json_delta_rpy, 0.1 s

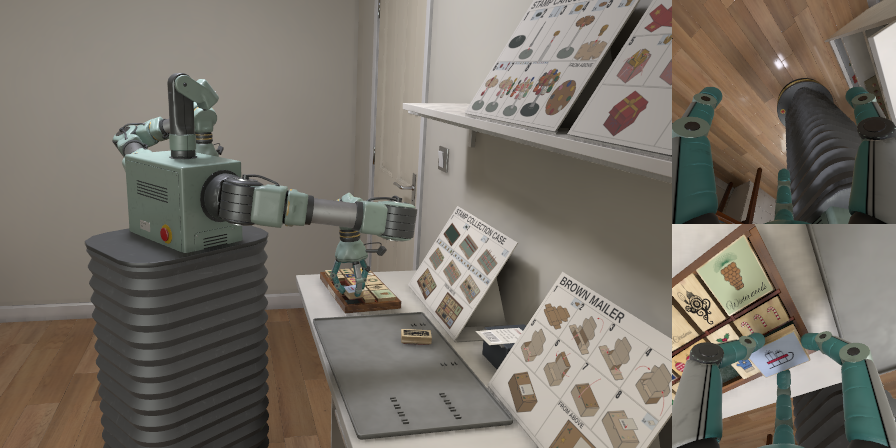R 439 -213 882, 5 -8 -100, -100 -2 -5, 48, tips 0 -33 146, 27 15 146, -28 16 147. L 303 331 1114, 0 -1 -100, 76 -65 0, 142, tips 0 82 147, 71 -41 147, -71 -41 147. Base. Camera -797 -1339 1507, 69 68 -25, 70 -71 2

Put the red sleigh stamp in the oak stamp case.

{"right": {"position": {"x": 0.0, "y": 0.0, "z": -2.3}, "grip": 0.24}}
